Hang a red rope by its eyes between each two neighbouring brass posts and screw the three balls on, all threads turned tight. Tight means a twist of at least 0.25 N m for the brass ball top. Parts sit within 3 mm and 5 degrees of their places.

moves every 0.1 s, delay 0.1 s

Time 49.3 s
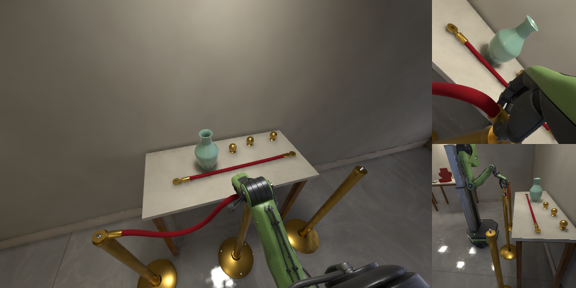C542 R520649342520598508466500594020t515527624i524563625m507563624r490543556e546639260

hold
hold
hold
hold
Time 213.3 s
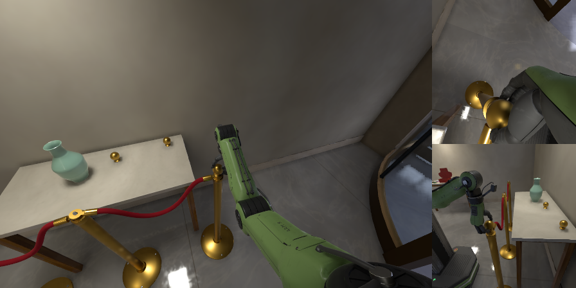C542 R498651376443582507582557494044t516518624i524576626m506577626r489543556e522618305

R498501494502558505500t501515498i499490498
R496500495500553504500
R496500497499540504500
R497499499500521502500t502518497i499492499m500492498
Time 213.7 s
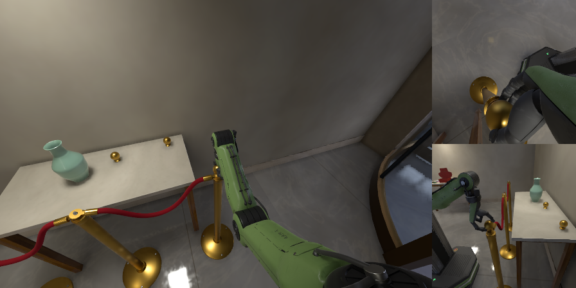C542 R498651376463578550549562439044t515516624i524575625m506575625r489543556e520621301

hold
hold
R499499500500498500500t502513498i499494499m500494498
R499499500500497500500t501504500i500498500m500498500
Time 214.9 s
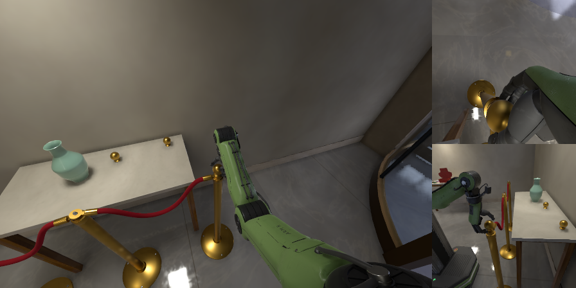C542 R498651376444582515580558483058t515510625i524583625m506582625r489541559e522618305

R499500506497442499500t500501500r501499505
R497499506498441500500
R496500505498441500500
R495500504497441501500r500500501
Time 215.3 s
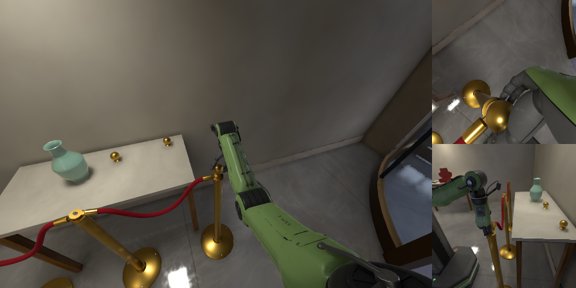C542 R498651377454582467569557546058t515510625i524584625m507583625r490541565e522612311

R494500502498441501500
R493500501498441501500
R493500500498442502500
R494499499499442502500
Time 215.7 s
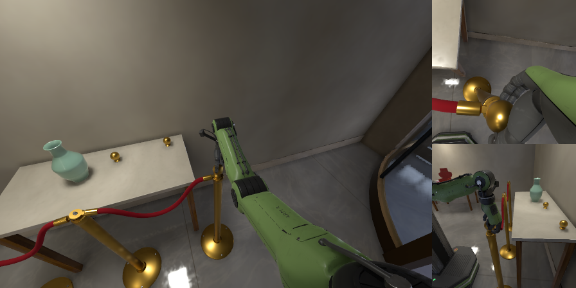C542 R497651377495580441512560579058t515510625i524584625m507583625r490541566e518604316

R494500498499442502500
R495500496499442502500
R496500495500441502500
R496500494500441502500
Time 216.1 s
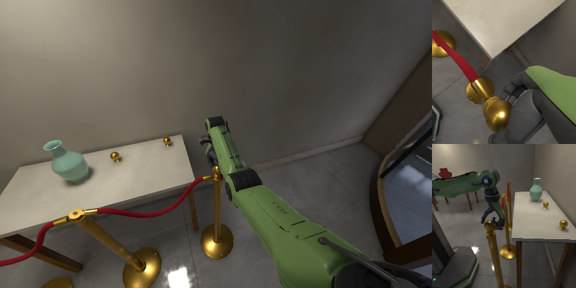C542 R497651377539580454449560561058t515510625i524584625m507583625r490541566e514600318

R497500494500441502500
R499499494500442502500
R501500493501441502500
R502500494501441502500
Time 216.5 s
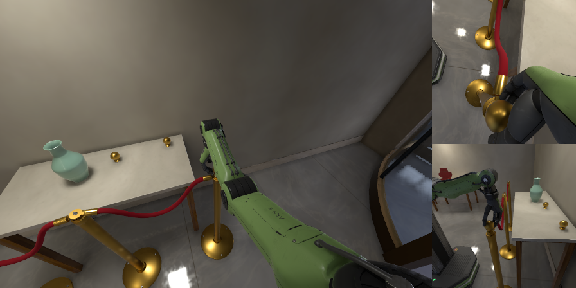C542 R496651376558581498419558502058t515510625i524584625m507583625r490541566e512605314

R504500494501441501500
R505500495502442501500
R506501496502442501500
R506500498502442500500
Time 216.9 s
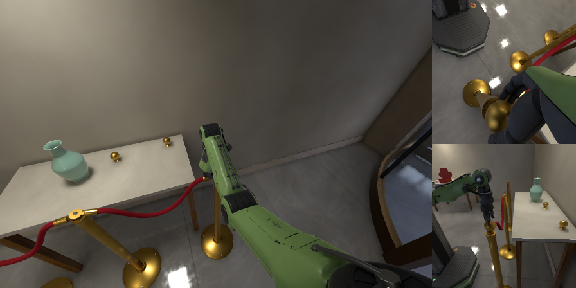C542 R497651375533582547449557436058t515510625i524584625m507583625r490541566e513615305

R507500499502446499500
R506501500503453499500
R504500500502471499500
hold
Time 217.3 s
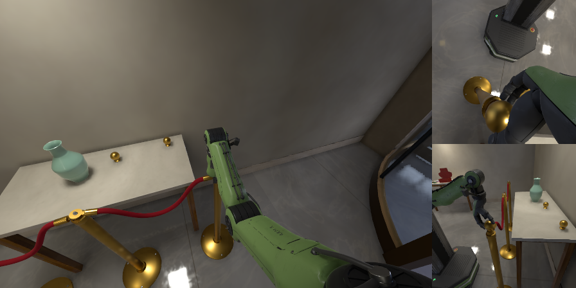C542 R497651375498580560498560420058t515510625i524584625m507583625r490541566e515618303

hold
hold
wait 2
R501501500
hold
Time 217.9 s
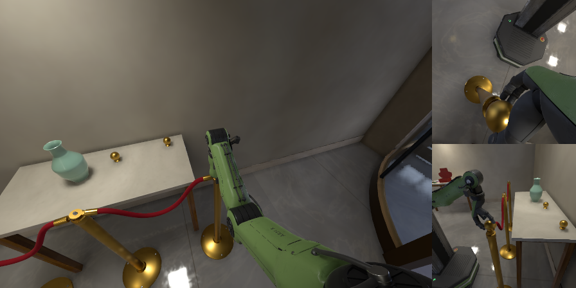C542 R497651375492580560506560421058t515510625i524584625m507583625r490541566e516619302

hold
hold
Rt500504500i500495500m500495500
hold
Rt500504500i500495500m500495500
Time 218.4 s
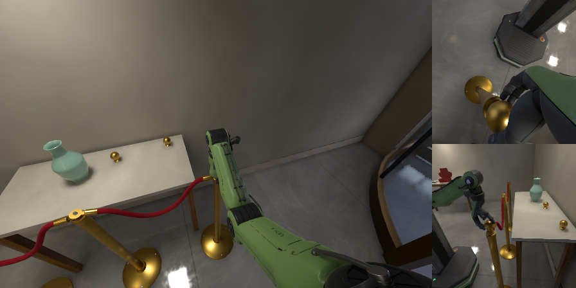C542 R498651376492580560506560421054t515512625i524581625m507581626r490541566e516619302

Rt500504500i500495500m500495500
Rt500504500i500495500m500495500
Rt500499500i500495500m500495500
Ri500495500m500500499
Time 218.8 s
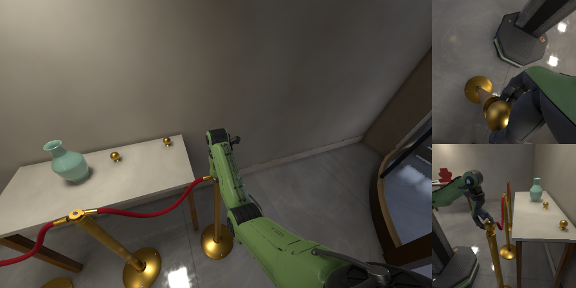C542 R498651375492580560506560421047t515513625i524575626m507576626r490541566e516619302

Rt500505499i500499500m500497499
Rt501513498i499497499m500495498r500500498
Rt501517497i499493498m500491498r500500497
R499500500499510500500i499492499
R496500500498528501500t501516498i499491499m499490498r500500497
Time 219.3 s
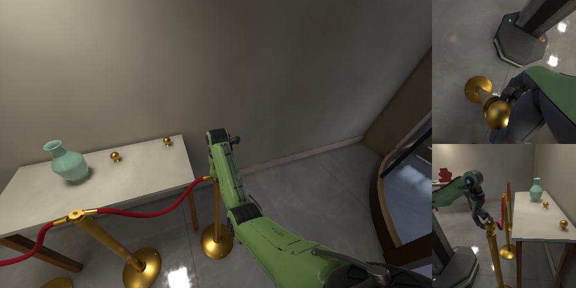C542 R498651376495580560503560420044t514516624i524574625m507576625r490541563e516619302

R494499501498545501500r500500497
R493499503498555500500
R493500504497560500500r500500497
R494500505498561499500
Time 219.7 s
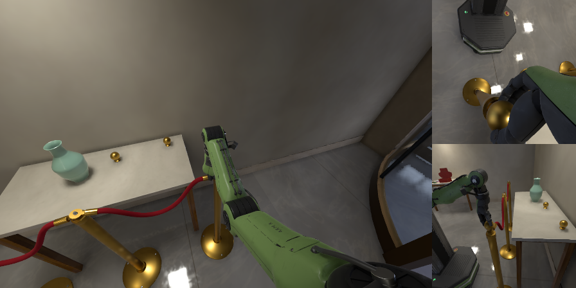C542 R497651376535582546448557437044t514516624i524575626m506576626r490541560e513613307

R495500506498561499500m500489497r500501497
R496500507499561499500
R498501508499561498500
R500501507500561498500i499490498r499501498
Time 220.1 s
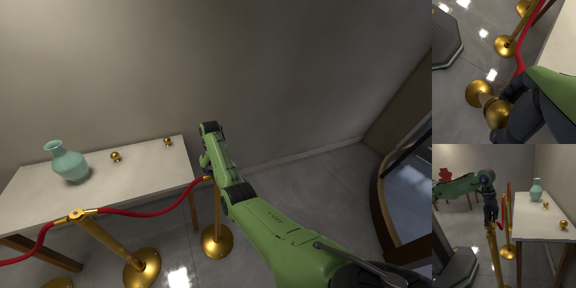C542 R497651376558581507419558488044t515516624i524575626m506576626r490542557e512608312

R501500507500561498500
R503500507501561498500
R505500506501561498500
R506500504501561498500
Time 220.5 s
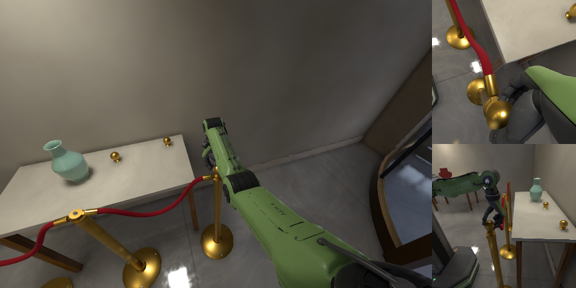C542 R497651377540580455447560559044t515516624i524574626m506575625r489542556e514601318

R507500503501561498500
R508500501502561498500
R508500500502561498500
R508500498502561498500
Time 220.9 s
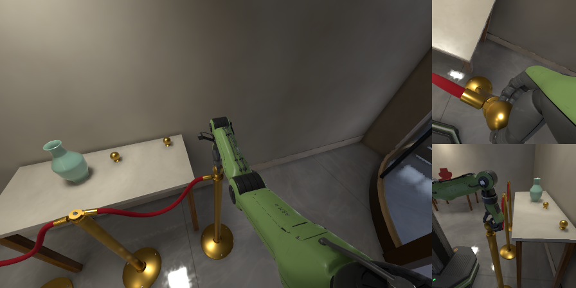C542 R497651377494580441513559580044t515516624i524574625m506575625r489542556e518604316

R508499496503561499500
R507500495503561499500
R506500494503561500500
R505500493503561500500
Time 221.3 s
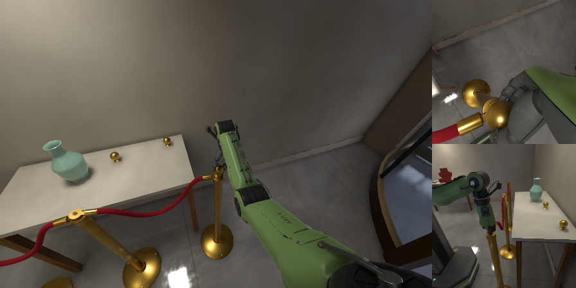C542 R498651377457582463565557551044t514516624i524574625m506576626r489542556e521610312

R503500492503561501500
R502500492502561502500
R500501492502561502500
R498501492502561504500
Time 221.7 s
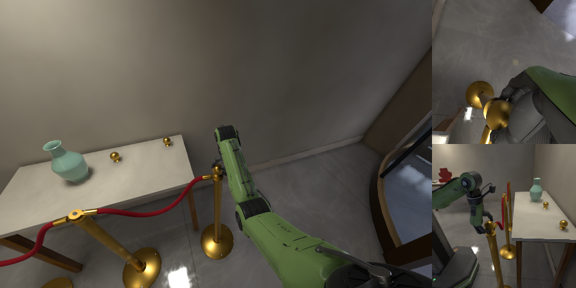C542 R498651376444582513580558485044t515516624i524574626m506576626r489542556e522617305

R497501493502558504500
R496500495501553504500
R496500497500540503500
R497500499499520502500
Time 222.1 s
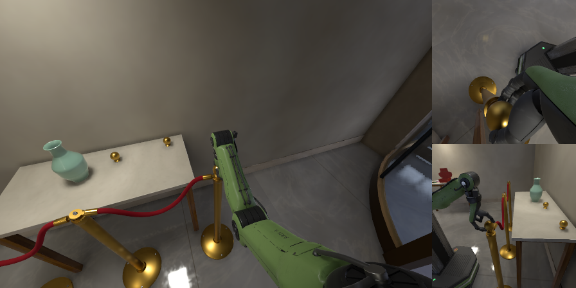C542 R498652376466578552544562435044t515515625i524573625m506575625r489542556e520621301

hold
R499499500500501500500
hold
hold
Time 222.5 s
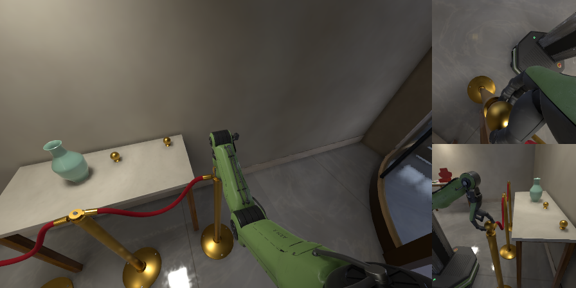C542 R498652376472579555536562430044t515515625i524573625m506575625r489542556e518621301

R499500500501498500500t501513498i499495499m500493498r500501500
R499500500501497500500t500504500i500498500m500498500r500501500
R500499500501493500500t500499500i500501500m500501500r500499500
R501500501500485499500t499498500i500502500m500502500r500499500
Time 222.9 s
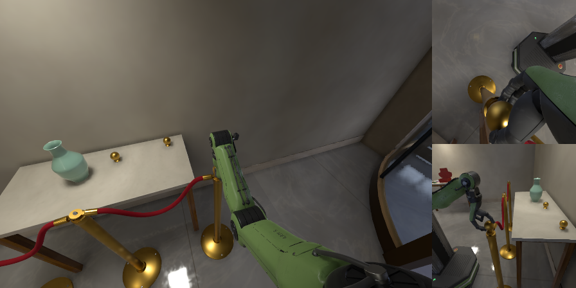C542 R498652376470578554538562432045t515514625i524574625m506575625r489543556e519621301

R502500503500468497500t499497500i500503500m500503500
R503500505499452496500t499496500i500504500m500504500
R503499506498443496500t500496500i500508500m500506500r500499504
R503499506497441496500t500498500i500506500r501499505
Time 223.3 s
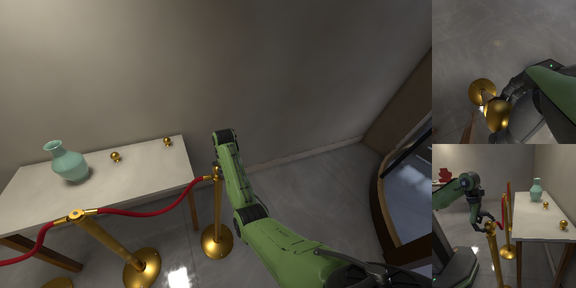C542 R498652376450580533569559459053t515511625i524578625m506579625r489542556e521620302

R501500506497441497500r501499505
R500500507498441498500r500499506
R498500506498441499500t500501500r500499505
R497499505498441500500
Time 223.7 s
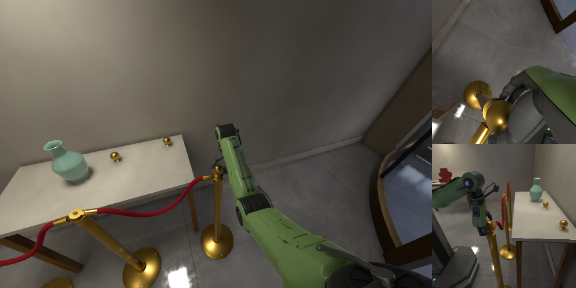C542 R498652377446583483579556524058t515509625i524583625m506583625r490540563e522615308

R496499505497441500500r500500502
R495500504497441500500
R494500503498442501500
R494500501498442501500
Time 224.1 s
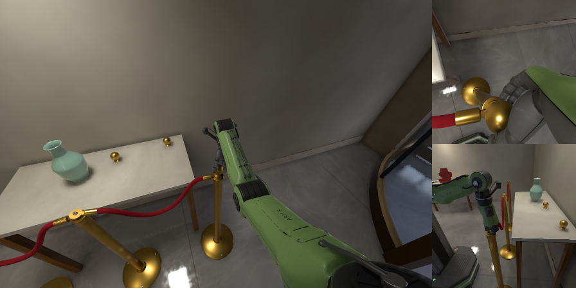C542 R498652377478581446536558573058t515510625i524583625m506583625r490540566e520608314

R494500500498442502500
R494500499499441502500
R494500498499441502500
R494500496499441502500
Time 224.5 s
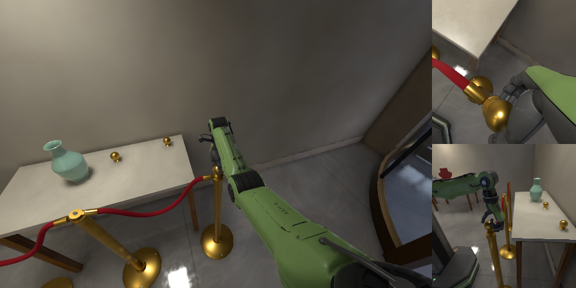C542 R497652377524580445470560574058t515510625i524583625m506583625r490540566e516602318

R495500495500442502500
R496500494500442502500
R498500494500442502500
R499499494500442502500
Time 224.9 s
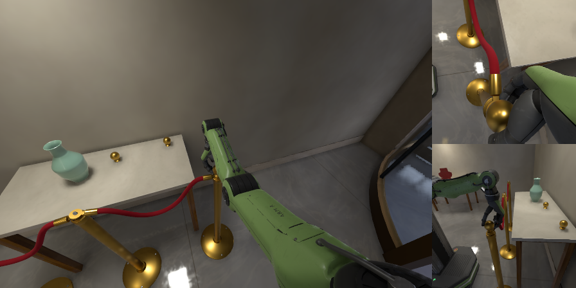C542 R497651377557581486421559519058t515510625i524583625m506583625r490540566e512604315

R500500493501441502500
R502499493501441502500
R504500494501441501500
R505500496502441501500
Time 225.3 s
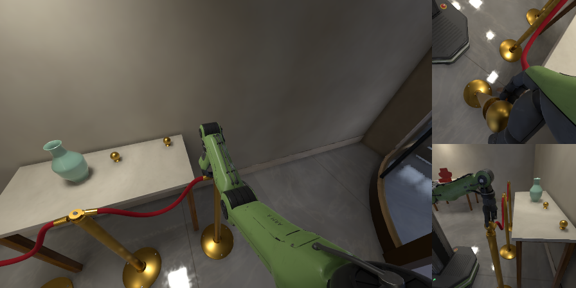C542 R497651376546582533432557454058t515510625i524583625m506583625r490540566e512611309

R506501496502442500500
R507500497502442500500
R507500499502446499500
R506500500502453499500
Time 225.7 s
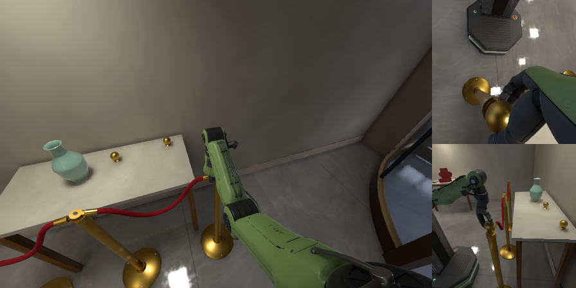C542 R497651375512581558479559422058t515510625i524583625m506583625r490540566e514617304

R504501501501471499500
R501500501
hold
hold
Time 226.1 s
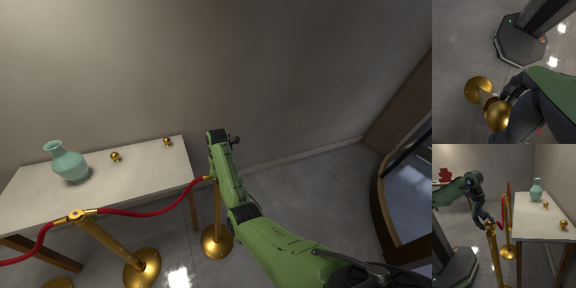C542 R498651376492580560507560420058t515510625i524583625m506583625r490540566e516619302

Rt500504500i500495500m500495500
hold
Rt500504500i500495500m500495500
Rt500504500i500495500m500495500
Rt500504500i500495500m500495500
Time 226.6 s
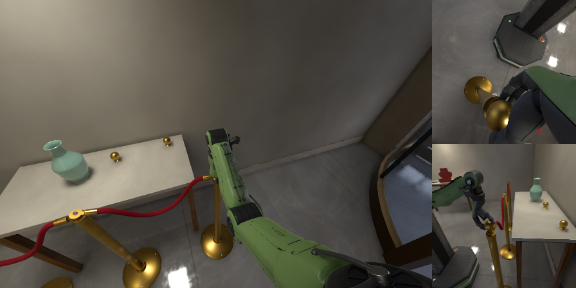C542 R497651376492580560507560420050t515514625i524578625m506578625r490540566e516619302

Rt500499500i500495500m500495500
Rt500504499i499498499m500498499
Rt501511498i499496499m500496498r500500498
Rt501518497i499494499m500494498r500500497
Ri499493499m500493498
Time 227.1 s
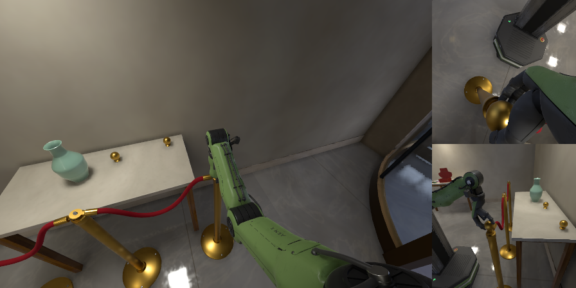C542 R498652376492580560506560420046t515515624i524576625m506576625r490540565e516619302

R499500499499510500500i499491499m500491498r500500497
R497500500499528501500t502516498r500500497
R495500501498545501500
R494499502498556500500r500501497
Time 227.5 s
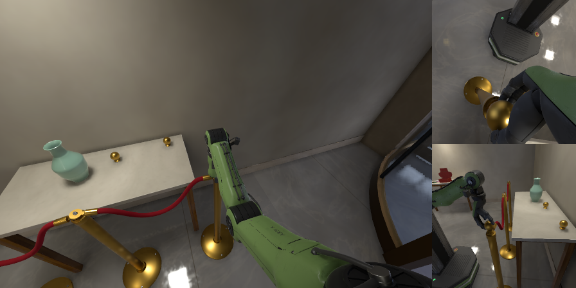C542 R497652376507581559486559421044t513516624i524575625m506576625r490540561e514617304

R494500503497560500500
R494500504498561499500
R495500505498561499500t504515498r500501497
R496500506499561499500
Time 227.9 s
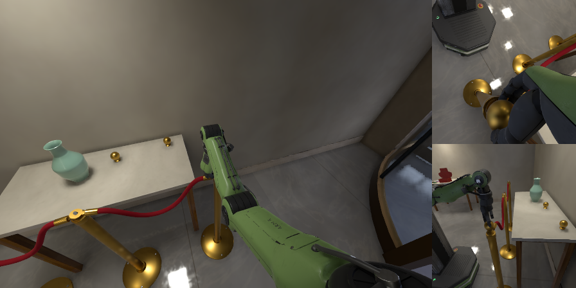C542 R497651376544582536436557449044t514517624i524576626m506576625r490541559e512612309

R498501507499561498500
R499501507499561498500
R501500506500561498500
R502500506501561498500
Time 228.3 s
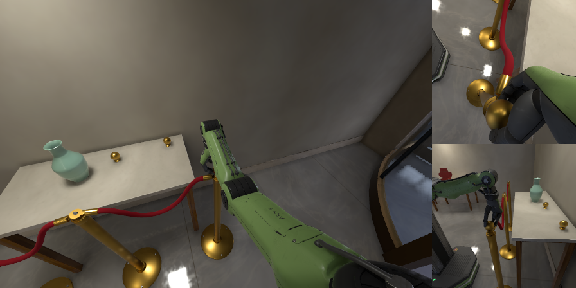C542 R497652377558581488421559514044t516517624i524576626m506576625r490542556e512603315

R504500505501561498500
R505500504501561498500t500516497i499490498r500501500
R506500503502561498500
R507500501502561498500
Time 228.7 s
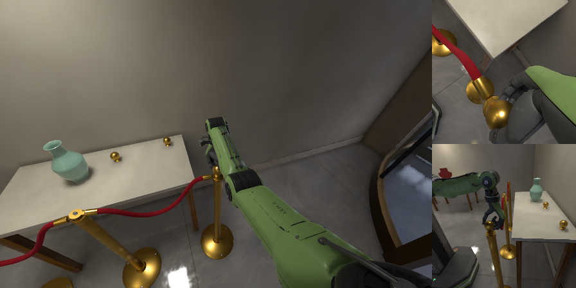C542 R497652377531580448461561569044t515516624i524576626m506575625r490542556e515601318

R507500500502561498500
R507500499502561499500
R507499497503561499500
R507499495503561499500
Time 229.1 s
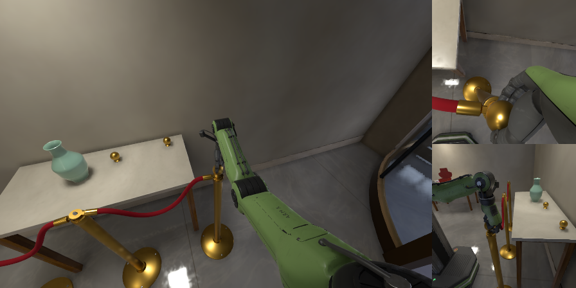C542 R497652377482581444530559575044t514516624i524575625m506575625r490543556e520606315

R506500495503561500500
R505500494503561500500t503516498
R503500493502561501500
R502500493502561502500
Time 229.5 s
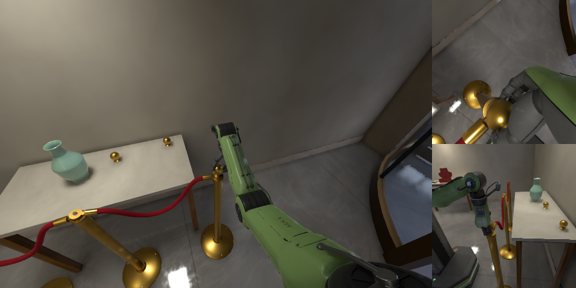C542 R498652377447583481578556528044t514517624i524576625m507576625r490543556e522614309

R501500493502561502500
R499501493502561503500
R498501494502558503500
R497500496501553503500
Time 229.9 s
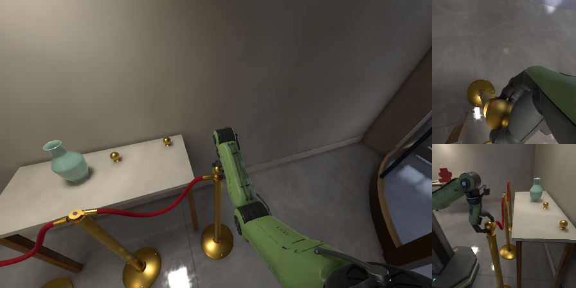C542 R498652376449580531570559461044t515516624i524576625m506575625r490543556e521620303

R498500497499540503500
R499500499499520501500
R499500500500506500500
R500499500
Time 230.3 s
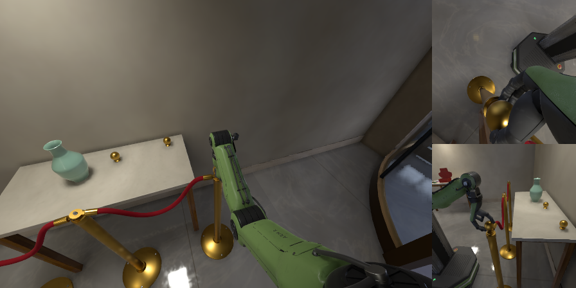C542 R498652376471579554537561430044t515515625i524575625m506575625r490543556e519620301

hold
hold
hold
hold
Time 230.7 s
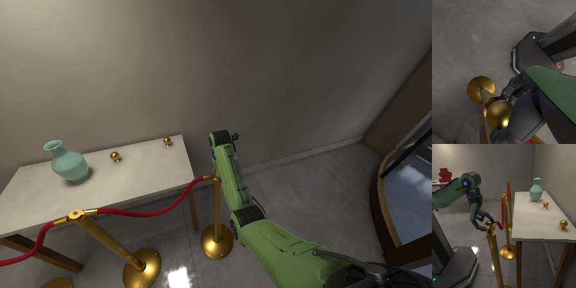C542 R498652376471579554537561430044t514516625i524575625m506575625r490543556e518620301

hold
hold
hold
R501500500501493500500t502511498i499495499m500495499
R501500501501484499500t501503500i500499500m500499500
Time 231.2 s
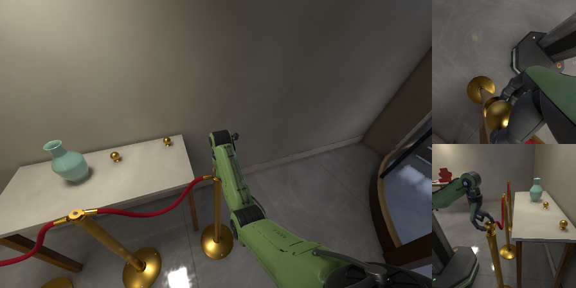C542 R498652376471579554537561430044t514516625i524575625m506575625r490543556e518620301

R503499502500469498500t499499500i500501500m500501500
R504499504499455497500t499498500i500502500m500503500
R504497505499446496500t499497500i500503500m500504500
R503495506498444497500t499495500i500505500m500506500r500500501
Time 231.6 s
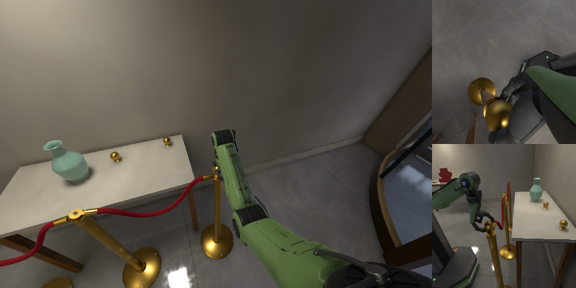C542 R498652376454580539563560451048t515514625i524577625m506577625r490543556e520620302

R501495506498445497500t500488500i500513500m500514500r500498505
R500495506498445498500t500481500i500520500m500520500r500497506
R499495506498444499500t500482499i500520500m500519500r500498507
R497495506497444499500t500489499r500499505
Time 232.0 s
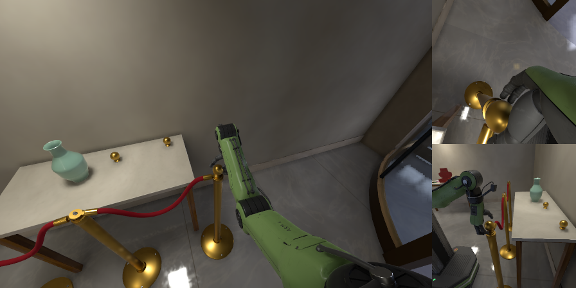C542 R498650377444583494582556509073t515502625i524590626m506590626r490541560e522616307

R496497505497445500500r500500504
R496499504497445500500
R495500503498444501500
R494500502498444501500
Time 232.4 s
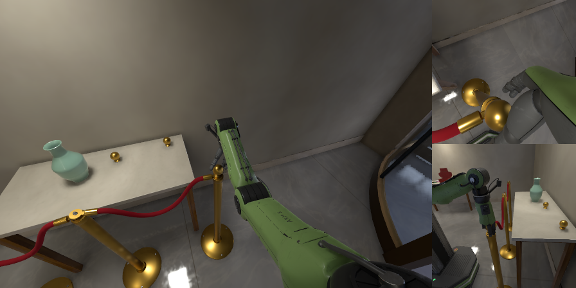C542 R498649377467582453552558563096t515491624i524603625m506602625r490540566e521608314

R494500500498445501500
R494499500499446502500
R494500499499449502500
R494500498499452502500
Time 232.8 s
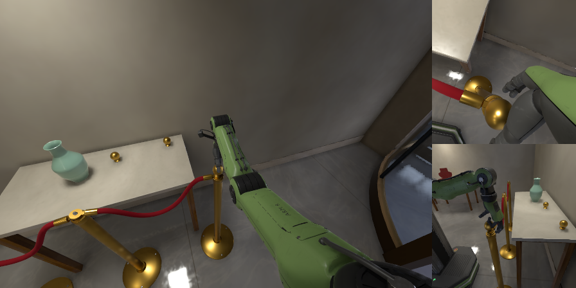C542 R497649377509580441492560580096t515491624i524602625m506602625r490540566e517602318

R491502497499450502500
R488504497500450503500
R490508496500467502500
R496511496500485501500
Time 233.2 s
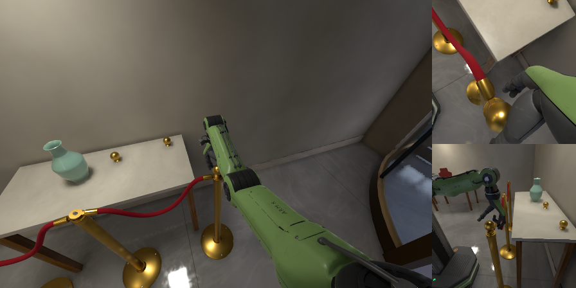C542 R495650377544580459441560554096t515491624i524602625m506602625r490540566e513600318

R502511497500488500500
R503508499500483500500
R502504499500481500500
R501500499500484500500
